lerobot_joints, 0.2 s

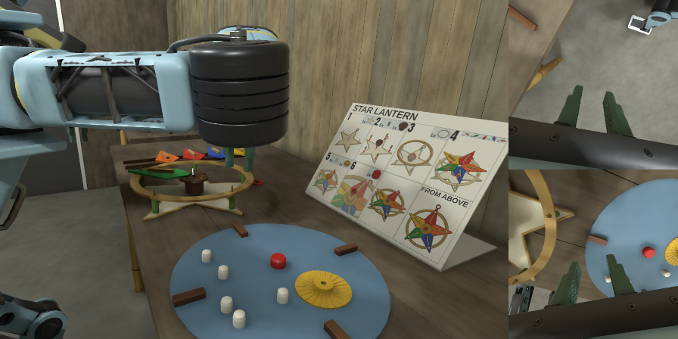R joints 121 70 -82 121 95 -98 39, 427 -335 155, 0 -1 -100, 21 -98 1, 38. L joints 120 88 -91 134 -90 90 140, 346 384 103, -1 0 -100, -100 -7 1, 31. Torso joints 366. Base. Camera -8 -780 338, 70 65 -30, 68 -73 3
{"right_j1.pos": 121.0, "right_j2.pos": 69.5, "right_j3.pos": -81.9, "right_j4.pos": 120.9, "right_j5.pos": 94.7, "right_j6.pos": -98.0, "right_j7.pos": 39.5, "right_grip.pos": 35, "left_j1.pos": 120.3, "left_j2.pos": 88.2, "left_j3.pos": -90.7, "left_j4.pos": 133.9, "left_j5.pos": -89.7, "left_j6.pos": 90.0, "left_j7.pos": 140.0, "left_grip.pos": 28, "t1.pos": 365.5, "forward.pos": 0.0, "left.pos": 0.0, "turn_left.pos": 0.0}

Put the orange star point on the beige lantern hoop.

{"right_j1.pos": 121.0, "right_j2.pos": 69.2, "right_j3.pos": -82.0, "right_j4.pos": 120.6, "right_j5.pos": 94.7, "right_j6.pos": -98.1, "right_j7.pos": 39.5, "right_grip.pos": 35, "left_j1.pos": 120.3, "left_j2.pos": 88.0, "left_j3.pos": -90.8, "left_j4.pos": 133.6, "left_j5.pos": -89.7, "left_j6.pos": 90.0, "left_j7.pos": 139.7, "left_grip.pos": 28, "t1.pos": 365.5, "forward.pos": 2.3, "left.pos": 1.3, "turn_left.pos": -0.5}
